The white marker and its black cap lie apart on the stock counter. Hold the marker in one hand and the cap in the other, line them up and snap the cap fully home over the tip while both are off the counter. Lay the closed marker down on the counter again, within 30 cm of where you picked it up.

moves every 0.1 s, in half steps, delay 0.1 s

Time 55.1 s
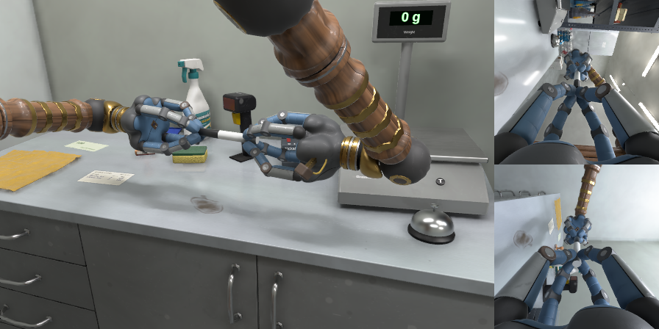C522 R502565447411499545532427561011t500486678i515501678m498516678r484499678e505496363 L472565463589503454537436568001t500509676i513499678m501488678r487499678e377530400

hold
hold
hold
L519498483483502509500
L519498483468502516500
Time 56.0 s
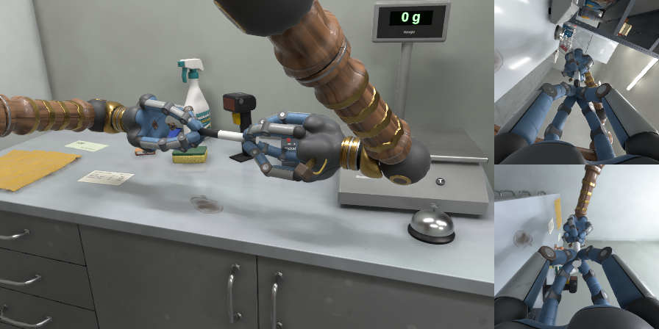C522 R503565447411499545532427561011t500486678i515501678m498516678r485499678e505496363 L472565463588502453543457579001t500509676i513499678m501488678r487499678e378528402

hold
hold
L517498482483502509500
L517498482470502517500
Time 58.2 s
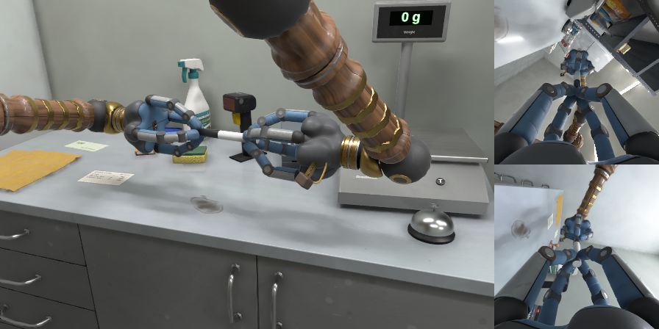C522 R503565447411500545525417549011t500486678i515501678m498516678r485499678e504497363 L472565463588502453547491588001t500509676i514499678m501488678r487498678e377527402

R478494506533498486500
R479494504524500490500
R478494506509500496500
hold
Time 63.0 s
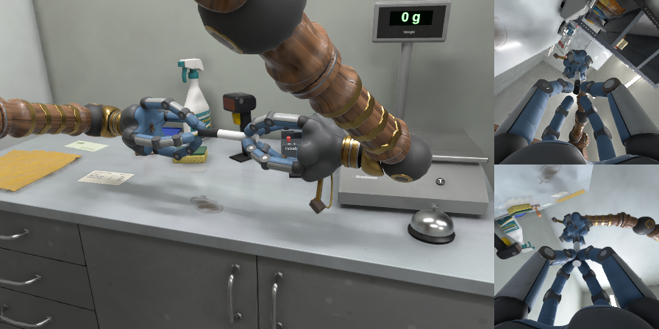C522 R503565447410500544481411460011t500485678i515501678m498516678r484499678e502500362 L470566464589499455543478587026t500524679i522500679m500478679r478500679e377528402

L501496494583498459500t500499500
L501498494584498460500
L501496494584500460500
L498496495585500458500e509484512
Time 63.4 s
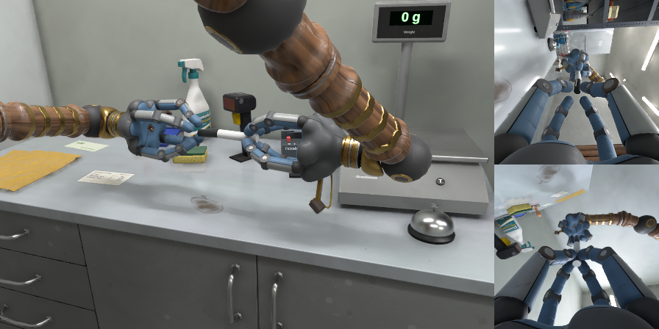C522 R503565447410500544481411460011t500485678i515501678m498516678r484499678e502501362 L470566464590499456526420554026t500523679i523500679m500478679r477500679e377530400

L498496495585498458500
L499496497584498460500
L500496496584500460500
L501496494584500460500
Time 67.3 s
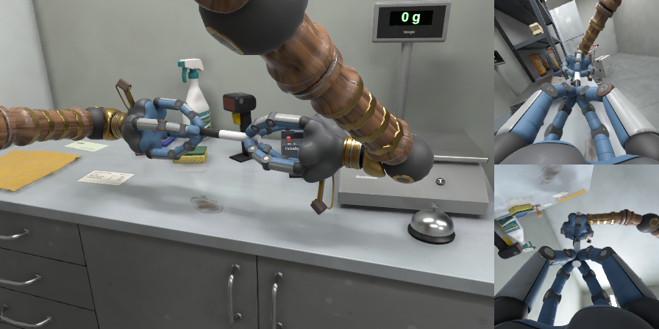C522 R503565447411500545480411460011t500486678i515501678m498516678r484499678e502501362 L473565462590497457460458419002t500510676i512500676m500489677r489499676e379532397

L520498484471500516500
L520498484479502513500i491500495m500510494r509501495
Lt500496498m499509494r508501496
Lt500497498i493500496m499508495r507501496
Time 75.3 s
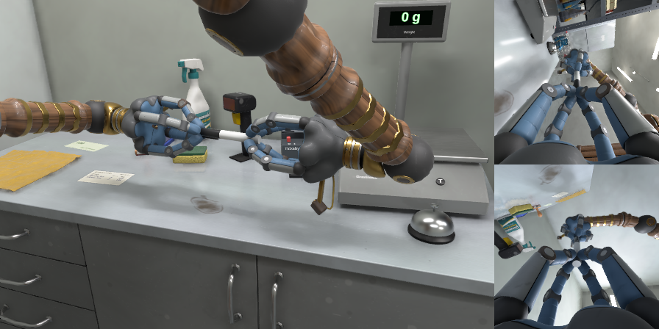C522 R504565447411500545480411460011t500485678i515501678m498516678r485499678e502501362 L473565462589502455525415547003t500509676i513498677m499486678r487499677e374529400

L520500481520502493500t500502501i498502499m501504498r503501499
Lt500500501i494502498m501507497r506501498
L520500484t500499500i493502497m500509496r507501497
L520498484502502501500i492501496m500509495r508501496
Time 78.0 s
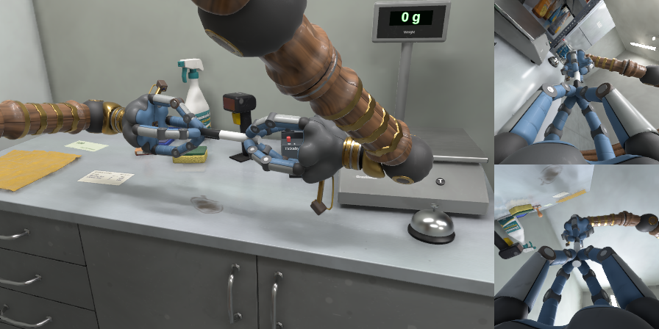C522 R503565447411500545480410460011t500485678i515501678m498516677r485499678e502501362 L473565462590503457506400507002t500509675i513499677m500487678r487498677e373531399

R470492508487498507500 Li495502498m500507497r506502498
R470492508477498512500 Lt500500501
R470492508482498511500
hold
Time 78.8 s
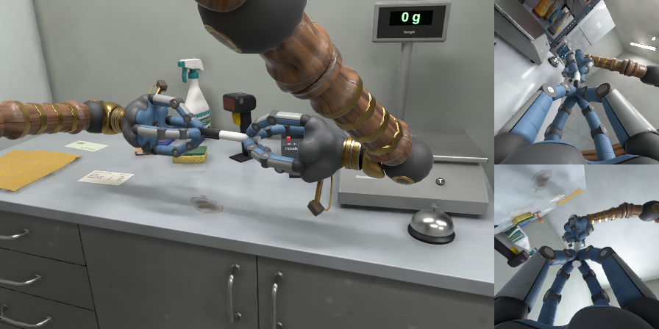C522 R503565447411500546488404475011t500485678i515501678m498516677r485499678e503500362 L473565462590502457506400507002t500509676i512498678m499487678r487498677e373531399

R470492508 Li500502500m501502499r501502500
Lt500504502m501501499
Li501501500r500501500
R470494508497498501500 Li500501500r501501500
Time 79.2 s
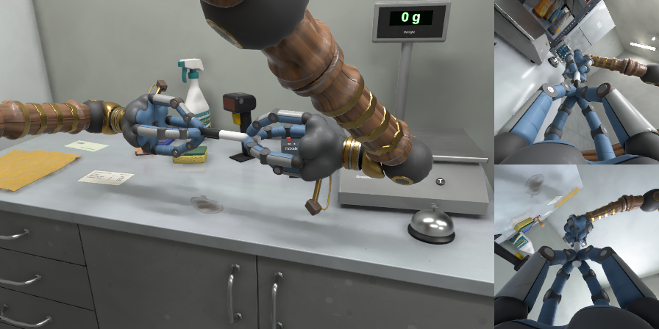C522 R503565447411499546492402483011t500485678i515501678m498516677r485499678e503499363 L473565462590502457506400507003t500509675i513499678m500487678r487499677e373531399

R470494508486498508500 Lt500501502i496501499m500505498r504501499
R469492510477498512500 Lt500499500i493502496m500509496r508501497
R470494508483496509500 Lt500500501i494502497m500507497r506502498
hold
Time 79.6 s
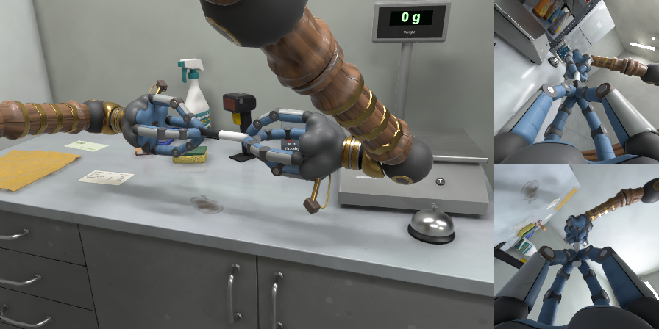C522 R503565447411500546497400494011t500485678i515501678m498516677r485499678e503499363 L473565462590502457506400507002t500509675i512498677m499487678r487498677e373531399

R472494509
Lt500501501i495502498r505501498
R470492508498498503500 Li497502498m500505497r504501498
R470492508486500508500 L529502477500504500500t500502502m500504498r503501499
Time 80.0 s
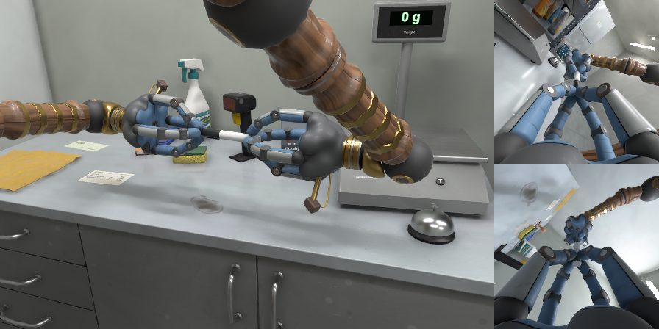C522 R503565447411500545498400496011t500485678i515501678m498516677r485499678e504499363 L473565462590502457506400507002t500509675i513498678m500487678r487499677e373531399

R470492508477498512500 Li497502499
R469492510483498509500 L528500479t500501501i496502498m501505497r504501498
R471494511495498504500
hold
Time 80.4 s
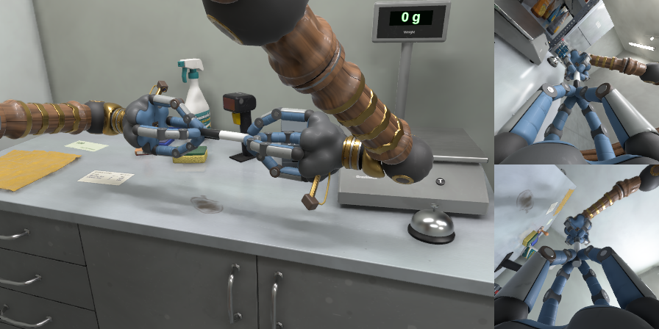C522 R503565447411500546504400508011t500485678i515501678m498516677r485499678e503498363 L473565462590502456505400507002t500509675i513498677m499487678r487499677e373530399

Li495502498m501507497r506501498
R470492508498498503500
R470492508482498511500
R469492510471498516500 Lt500500501i495502497
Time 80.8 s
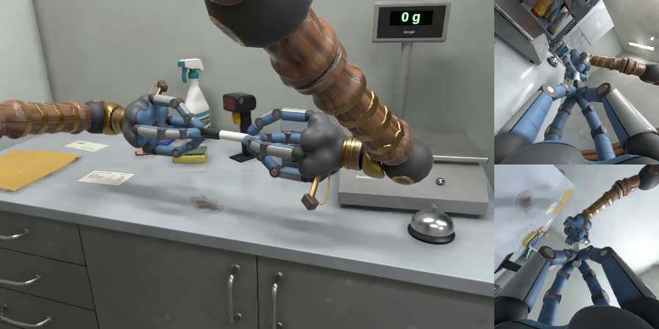C522 R503565447411499545506401511011t500485678i515501678m498516677r485499678e504499363 L473565462590502456506400507002t500509675i513498678m500487678r487499677e373530399

R469492510480498512500e502496501
Re503500499
R472492509499498502500
L529500477
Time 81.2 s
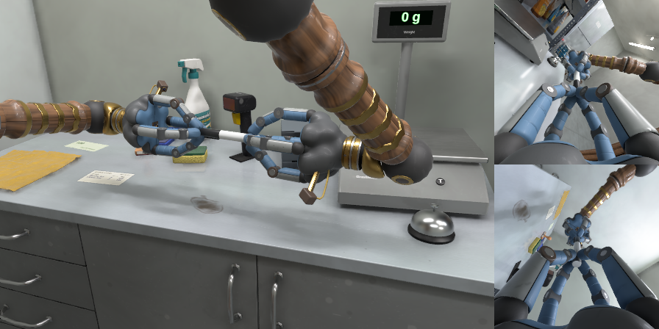C522 R503565447411500545512403523011t500486678i515501678m498516677r485499678e505498363 L473565462590502456506400507002t500509675i513498677m500487678r487499677e373530400

R469492510498498503500 Lt500501501i496502498m500506497r505501498
R469492510484498512500 L528500479503502502500m500505497
R467494509471498516500 Lr504501498
R469492510478498511500
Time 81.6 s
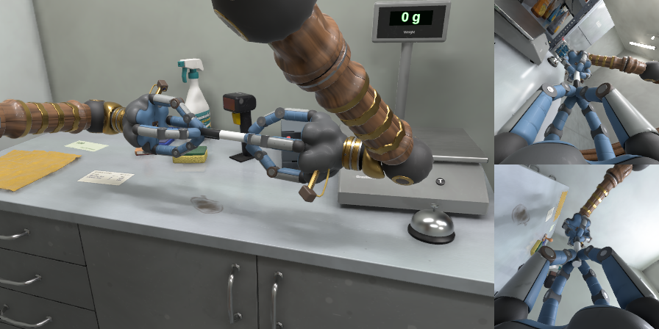C522 R503565447411499545517407532011t500486678i515501678m498516677r485499678e505498363 L473565462590502456506400506002t500509675i513498677m499487678r487499677e373530399

R469492510 Li495502498m501507497r505501498
Lr506501498
hold
R470492508498500503500 Lt500500501
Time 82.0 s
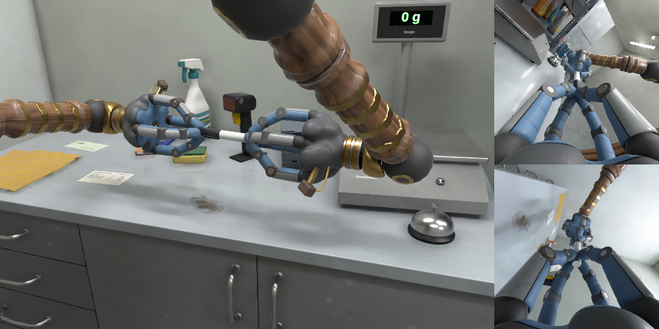C522 R503565447411500545519410538011t500486678i515501678m498516677r484499678e505497363 L473565462590503456506400506002t500509675i513498678m499487678r487499677e373530399

R468492507484500512500
R467494509472498517500
R469494510480498512500 Lt500501501m500506497r505501498
R469492510493498505500 Li496502498m500505497r504501498
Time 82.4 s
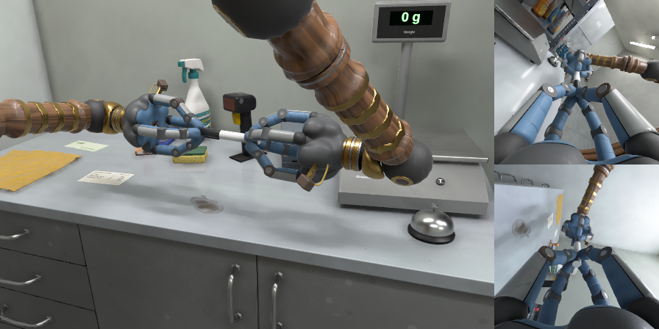C522 R503565447411499546526417550011t500486678i515501678m498516677r484499678e505497363 L473565462590503456506400506002t500509675i513498678m500487678r487499677e373530399

Li497502499r504501499
Lt500502502m501504498r503501499
R469492510498498503500 Lt500501501i496502498m501506497r505501498
R469492510482498511500
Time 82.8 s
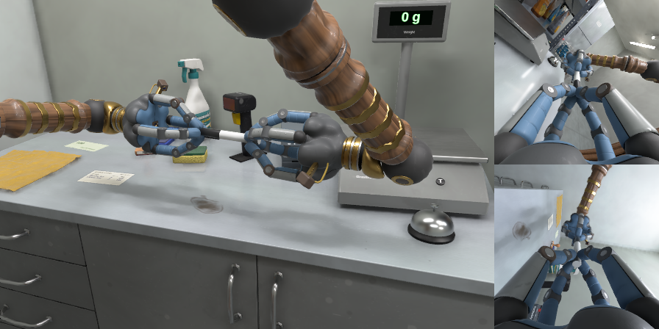C522 R503565447411499546527419551011t500486678i515501678m498516677r484499678e505497363 L473565462590503456506400506002t500509675i513498678m499487678r487499677e373530399

R469494510471498516500e503498499
R469492510480498512500
R471492511 Lt500500501i495502497m500507497r506501498
hold
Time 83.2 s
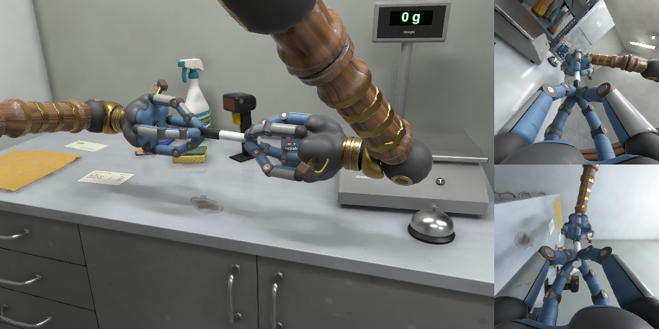C522 R503565447411499546533430563011t500486678i515501678m498516677r484499678e506496363 L473565462590503456506400506002t500509675i513498678m500487678r487499677e373530400

hold
R470492508482500511500
R470492508470500517500 Lt500501501m501506497r505501498
R469492510479498513500 Li496502498m500505497r504501498
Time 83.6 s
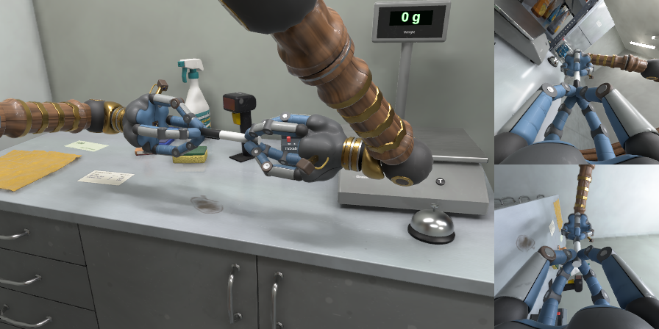C522 R503565447411499546536437569011t500486678i515501678m498516677r484499678e506496363 L473565462590503456506400506002t500509676i513498677m500487678r487499677e373530400

R471492511493498505500
Lr504501499
Li495502498m500506497r505501498
R469492510498498503500 Lr506501498
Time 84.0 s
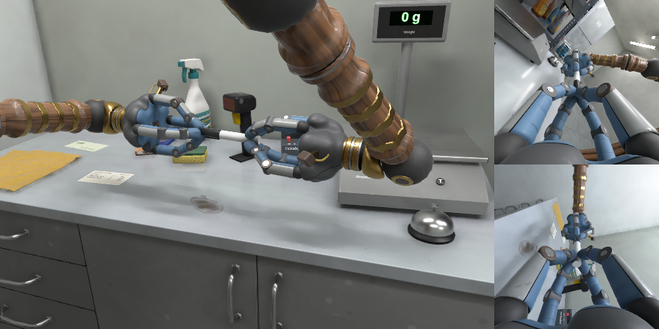C522 R503565447411499546538443573011t500486678i515501678m498516677r484499678e507495363 L473565462590503456506400506002t500509675i513498677m500487678r487499677e373530400

R469492510483498509500 Lt500500501
R469492510472498517500
R469492510479498513500
hold
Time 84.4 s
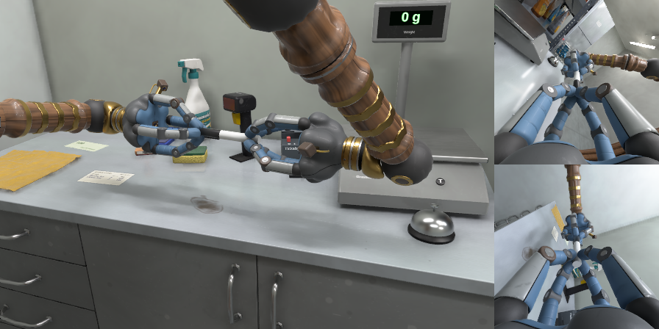C522 R503565447411499546542457580011t500486678i515501678m498516678r484499678e507495363 L473565462590503456506400506002t500509675i513498678m499487678r487499677e373530400

Lt500501501i496502498r505501498
Lt500502501m501505497r504501498
R469492510499500502500 Li497502499m501504498r503501499
R469492510483500509500 Lt500502502
R469494510471498516500 Lt500500501i495502497m501507497r506501498
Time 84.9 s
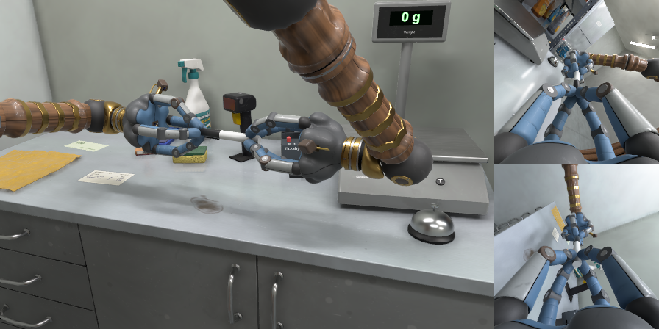C522 R503565447411499546543461581011t500486678i515501678m498516678r484499678e507495364 L473565462590503456506400506002t500509675i513498678m500487678r487499677e373530400

R469494510479498513500
hold
hold
L529500477518502492500
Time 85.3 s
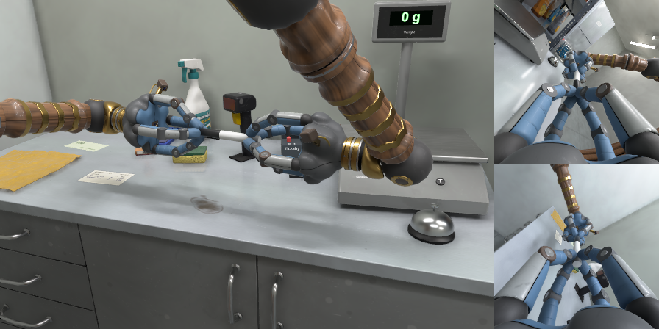C522 R503565447411499546545475586011t500486678i515501678m498516678r485499678e507495364 L473565462590503456506400506002t500509675i513498677m500487678r487499677e373530400

L529500477533504486500
Re488512498 L529502477524504490500
hold
hold
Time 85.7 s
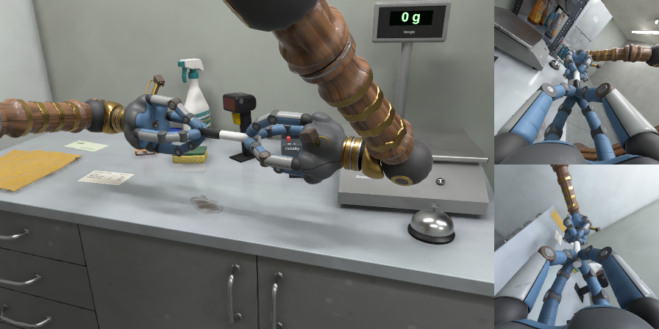C522 R503565447411499546545475586011t500486678i515501678m498516678r485499678e507495364 L473565462590503456499400491002t500509675i513498677m500487678r487499677e374530400

hold
L530500475518502492500t500501501m500506497
L530500475534502485500
L529500477525502489500
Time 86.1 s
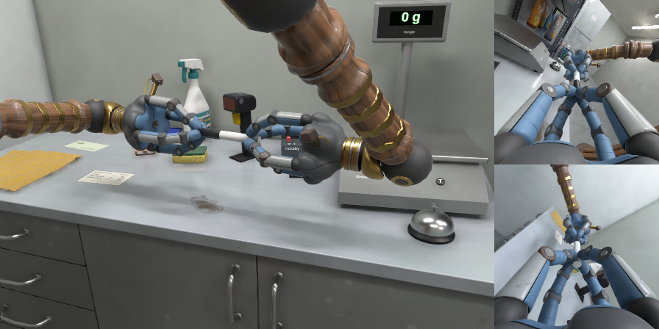C522 R503565447411499546545475586011t500486678i515501678m498516678r485499678e507495363 L473565462590503456494402482002t500509675i513498677m500487678r487499677e374530399

hold
hold
L529500477518502492500
L530500475534502485500
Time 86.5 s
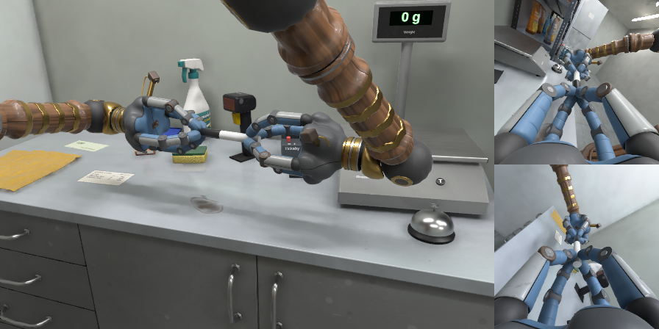C522 R503565447411499546545475586011t500486678i515501678m498516678r485499678e507495363 L473565462590502456490404474002t500509675i513499677m500487678r487499677e374531399

L530500475524502490500
L531502478508502498500
L531502478
hold
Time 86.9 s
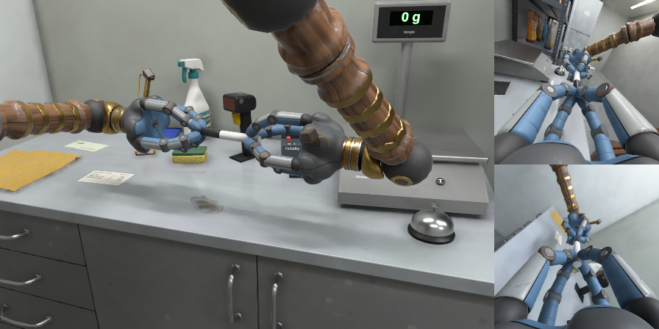C522 R503565447411499546545475586011t500486678i515501678m498516678r485499678e507495363 L473565462590503456484409461002t500509675i513498677m500487678r487499677e374531399

L529500477505502498500
L529500477518502492500
L529500477531504485500
L530502475522504489500e517494507
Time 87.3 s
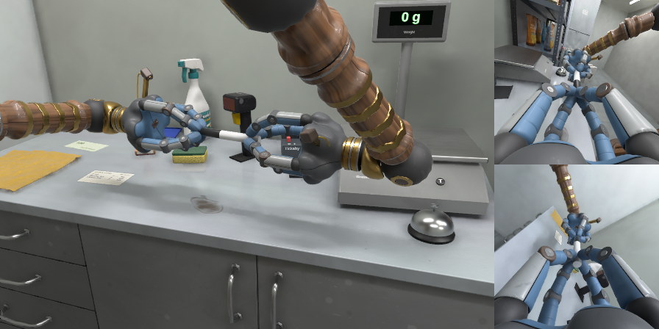C522 R503565447411499546545475586011t500486678i515501678m498516678r485499678e507495363 L473565462590503456480414453002t500509675i513498677m500487678r487499677e374531399

L529502477509502496500e513496505
L529500477
hold
L529500477503502499500
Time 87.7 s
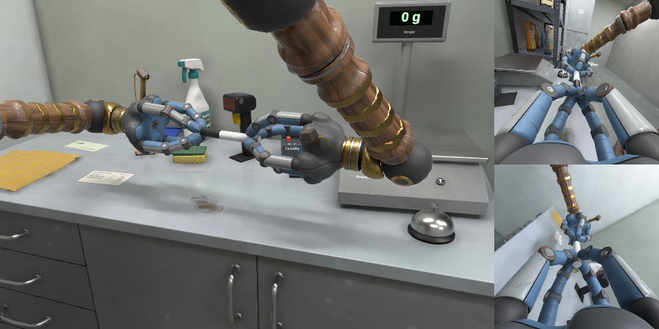C522 R503565447411499546545475586011t500486678i515501678m498516678r485499678e506495364 L473565462590502456476418447002t500509675i513498677m499487678r487499677e374531399

L529500477518502492500
L531500478531502485500
L531500478522502489500
hold
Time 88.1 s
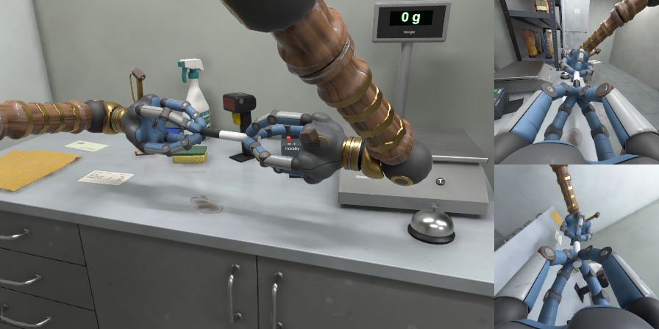C522 R503565447411499546545475586011t500486678i515501678m498516678r485499678e506495364 L473565462590502456471428437002t500509675i513498677m499487678r487499677e374531399

L529500477503502499500
hold
hold
R470494508 L529500477518500489500
L529500477532502484500
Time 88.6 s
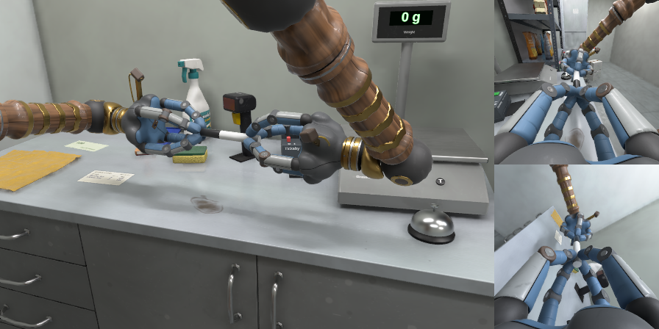C522 R503565447411499546545475586011t500486678i515501678m498516678r485499678e506495364 L473565462590502456470429436002t500509675i513498677m499487678r487499677e375531399

L529500477525502489500
hold
hold
hold
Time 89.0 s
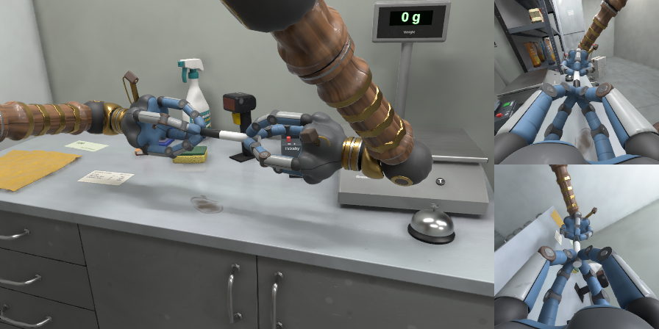C522 R503565447411499546545475586011t500486678i515501678m498516678r485499678e506495364 L473565462590502456465443426002t500509675i513499677m500487678r487499677e375531399

L529500477517502491500
L529500477532502484500
L529500477525502489500
hold
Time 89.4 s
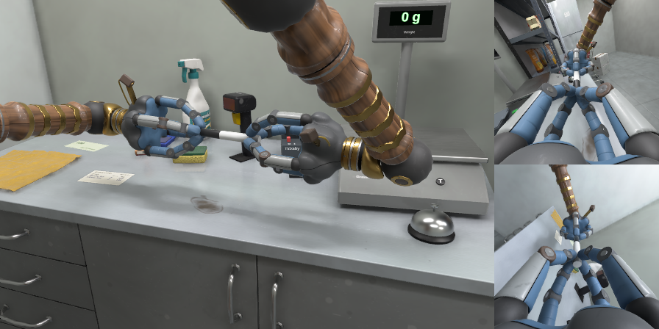C522 R503565447411499546545475586011t500486678i515501678m498516678r485500678e506495364 L473565462590502456461456419002t500509675i513498677m500487678r487499677e375531398

hold
L528500479518502489500
L528500479533502482500
L531500478523500488500
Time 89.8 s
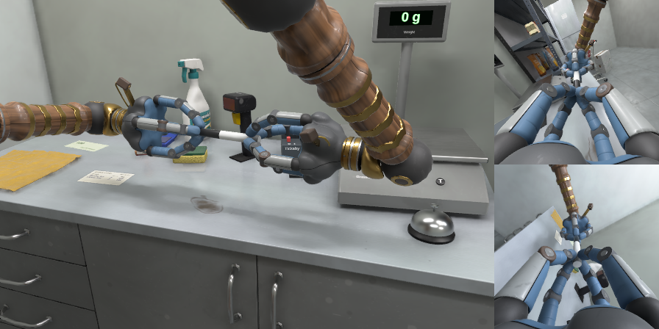C522 R503565447411499546545475586011t500486678i515501678m498516678r485500678e506495364 L473565462590501456459467415002t500509675i513499677m500487678r487499677e376531399

hold
hold
L528498479
L528498479504502497500
L528498479519502490500
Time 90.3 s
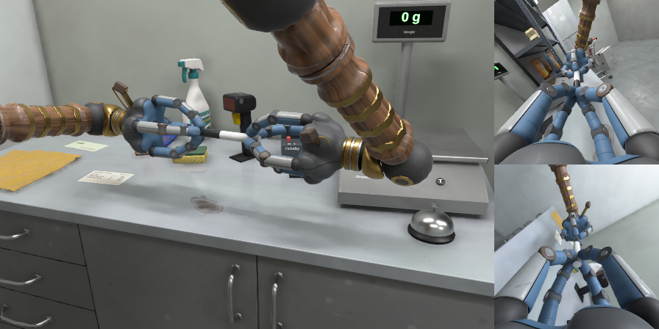C522 R503565447411499546545475586011t500486678i515501678m499516678r485500678e506495364 L473565462590501456458474413002t500509675i513499677m500487678r487499677e376532398

R472494509 L528500479531502485500
L529500477522502489500
hold
hold
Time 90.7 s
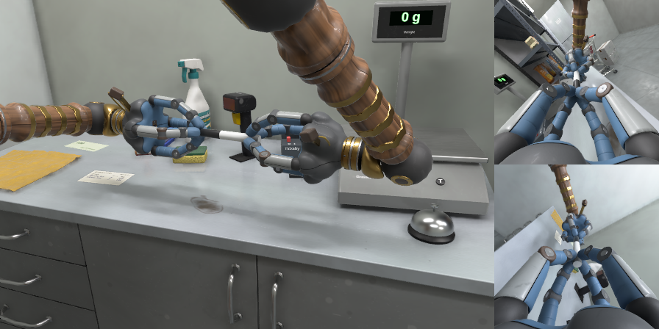C522 R503565447411499546545475586011t500486678i515501678m499516678r485500678e506495364 L473565462590501456456490410002t500509675i513499677m499487678r487499677e376532398

L528498479519502490500
L528498479533502482500e518494505
L529500477524502486500e516494504
Le520494502
